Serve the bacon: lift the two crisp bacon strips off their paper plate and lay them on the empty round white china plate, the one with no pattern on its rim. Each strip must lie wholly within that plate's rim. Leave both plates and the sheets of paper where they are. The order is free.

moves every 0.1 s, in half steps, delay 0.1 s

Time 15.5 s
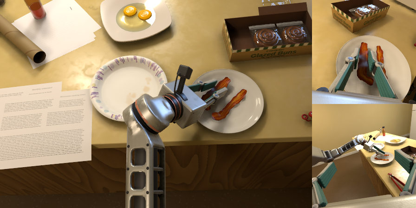C560 R623613297404511526526500597144e745663260 L529672356566550557566500424024e491654236

L500512500
hold
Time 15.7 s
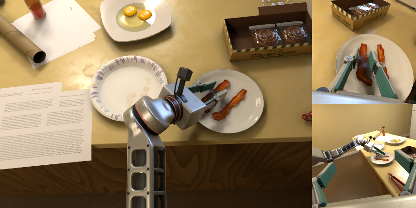C560 R623613297404511526526500597144e745663260 L529674356566550557565500424032e492655236

hold
hold
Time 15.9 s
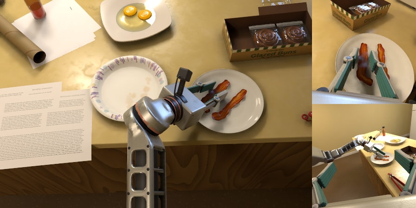C560 R623613297404511526526500597144e745663260 L529674356566550557565500424032e492655236

L500486500
L497470499
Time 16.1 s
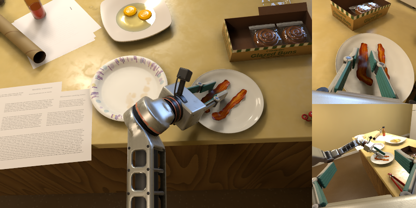C560 R623613297404511526526500597144e745663260 L529674356566550557566500424032e492655236

L492442495
L484420487500500500538
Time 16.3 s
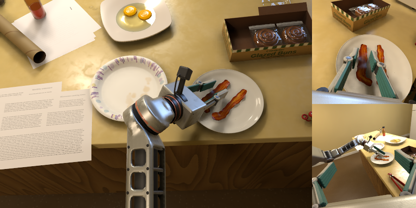C560 R623613297404511526526500597144e745663260 L529672356566550557566500425032e492655236

L470402475e467462486
L456396461500500500540e461456476
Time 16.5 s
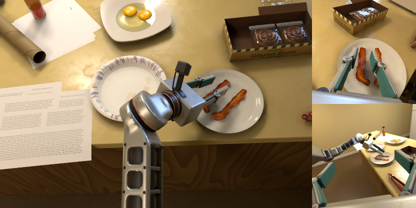C560 R623613298404511526526500597144e745663260 L528665355565550557566500425043e490653236

L440404447500500500540
L436416440500500500540
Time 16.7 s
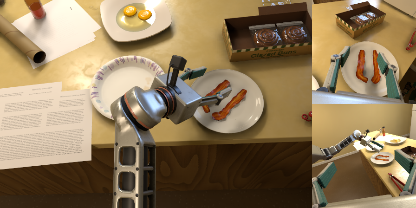C560 R623613297404510526526500597144e745663260 L524657352565550557566500425079e487649234

L440438447500500500540
L454456457500502500532
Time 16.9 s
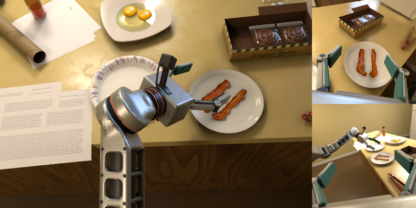C560 R623613297404511526526500597144e745663260 L519651347565550557566500425121e483646231

L471476474
hold
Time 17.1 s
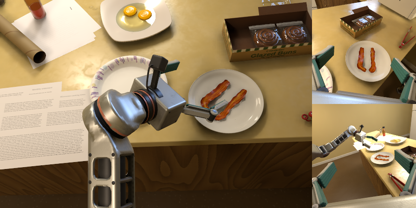C560 R623613297404511526526500597144e745663260 L515647344565550557566500425144e481643228

hold
hold
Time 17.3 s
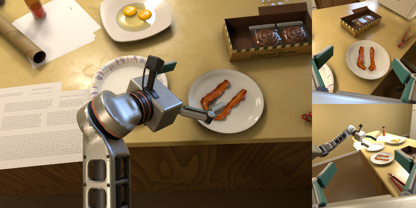C560 R623613297404511526526500597144e745663260 L514647343565550557566500425144e480642227

hold
hold
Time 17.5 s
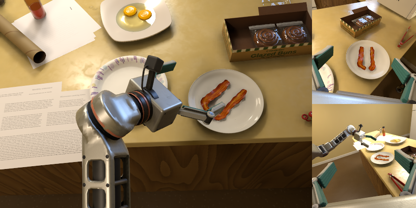C560 R623613297404511526526500597144e745663260 L514647343565550557566500425144e480641226

hold
hold
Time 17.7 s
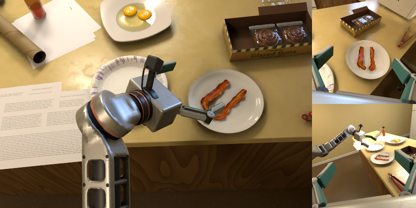C560 R623613297404511526526500597144e745663260 L514647343565550557566500424144e480641226

hold
hold
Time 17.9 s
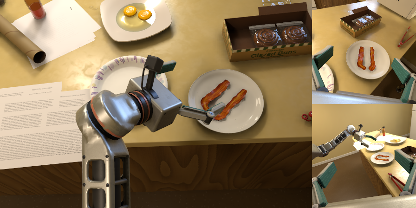C560 R623613297404511526526500597144e745663260 L514647343565550557566500424144e480641226

hold
hold
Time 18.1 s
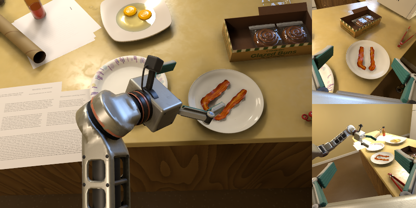C560 R623613297404511526526500597144e745663260 L514647343565550557566500424144e480641227

hold
hold
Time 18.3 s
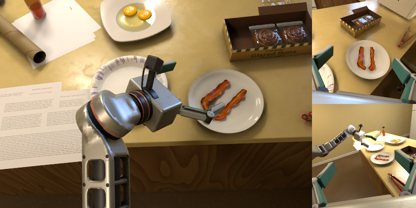C560 R623613297404511526526500597144e745663260 L514647343565550557566500424144e480641227

hold
hold
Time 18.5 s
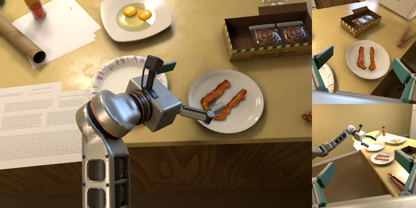C560 R623613297404511526526500597144e745663260 L514647343565550557566500424144e480641227

hold
hold
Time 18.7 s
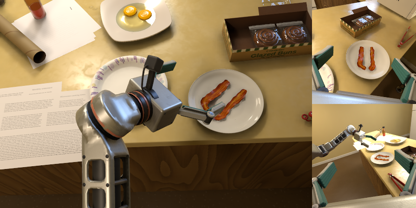C560 R623613297404511526526500597144e745663260 L514647343565550557566500424144e480641227

done
